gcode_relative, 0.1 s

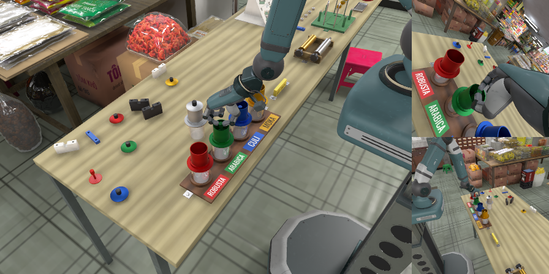R 435 243 138, 2 1 -100, 86 51 3, 2, tips 18 33 107, 19 57 109, 6 44 67. Base. Camera -3 754 775, 49 -50 -71, -75 -66 -5

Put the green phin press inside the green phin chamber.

G91 G1 X0.0 Y0.0 Z0.7 A0.0 B0.0 C0.0 S9.3
M100 (thumb) 0.0 -2.3 0.2
M100 (index) -0.1 3.5 -0.2
M100 (middle) 0.0 0.0 1.0
